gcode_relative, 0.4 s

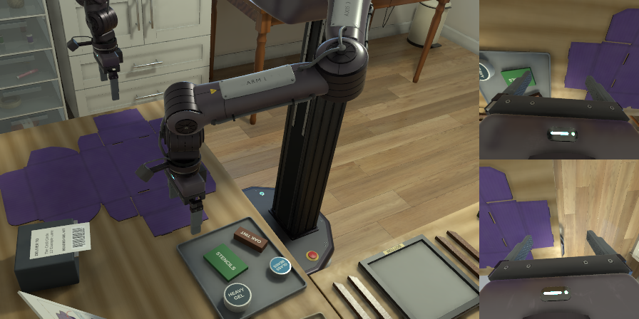R 501 -239 885, 0 0 -100, 0 -100 0, 110. L 503 334 884, 0 0 -100, 0 -100 0, 110. Base. Camera 788 1008 1623, -41 -66 -63, -88 48 7

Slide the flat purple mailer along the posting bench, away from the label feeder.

T1 G91 G1 X-1.7 Y1.7 Z-18.3 A0.2 B0.6 C0.0 S63.3
T2 G91 G1 X-3.0 Y-3.2 Z-18.5 A0.4 B-0.3 C0.0 S70.0
